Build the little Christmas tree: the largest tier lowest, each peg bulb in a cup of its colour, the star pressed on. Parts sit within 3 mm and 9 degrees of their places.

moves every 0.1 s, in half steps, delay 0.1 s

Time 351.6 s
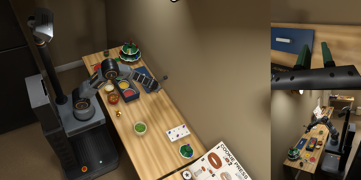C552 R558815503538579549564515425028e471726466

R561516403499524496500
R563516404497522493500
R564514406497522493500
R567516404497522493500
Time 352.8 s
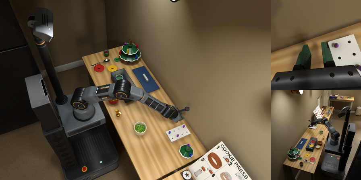C552 R599824445568570522528504404028e490747445

R541506444496510489500
R524502468
R509500490
hold
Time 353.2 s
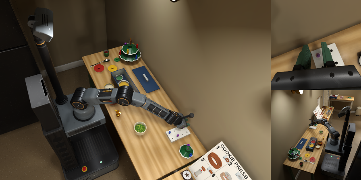C552 R606825434573566517522500403028e494756441

hold
R500510502
R500522502
R500532502
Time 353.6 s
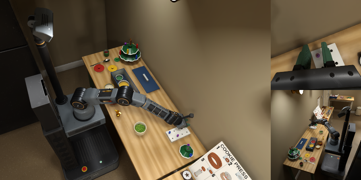C552 R606826435573566517522500403028e494756441

R500532502
R498530502
R500524500
R500514500
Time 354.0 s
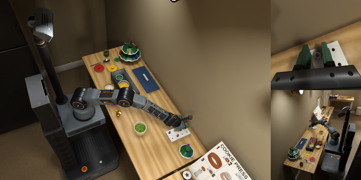C552 R606832435573566517522500403028e496760440

hold
hold
R500500500500500500481
R500500500
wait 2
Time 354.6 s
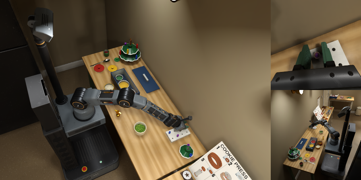C552 R606834435573566517522500403028e496761440

hold
hold
hold
hold
R500500500500500500495
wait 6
R500484500
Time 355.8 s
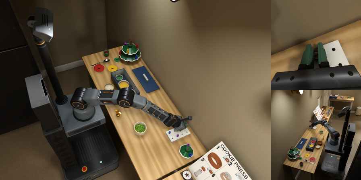C552 R606834435573566517522500403013e496761440

R498466500
R491446502
R482438506
R470436522
